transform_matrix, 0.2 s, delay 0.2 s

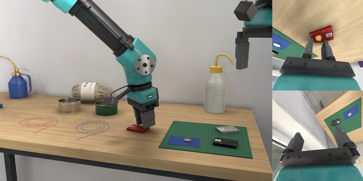R 698 -276 224, 0 0 -100, 0 100 0, 94. L 750 67 27, 15 -6 -99, 37 93 0, 27. Camera 134 -427 289, 74 64 -21, 65 -76 -1
right matrix: -1.000 0.000 0.000 0.698 0.000 1.000 0.000 -0.276 0.000 0.000 -1.000 0.224; gripper: 0.094
left matrix: -0.916 0.371 0.152 0.750 0.365 0.929 -0.061 0.067 -0.164 -0.001 -0.986 0.027; gripper: 0.027

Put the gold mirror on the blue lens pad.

left matrix: -0.916 0.371 0.151 0.751 0.367 0.929 -0.053 0.067 -0.159 0.007 -0.987 0.022; gripper: 0.024
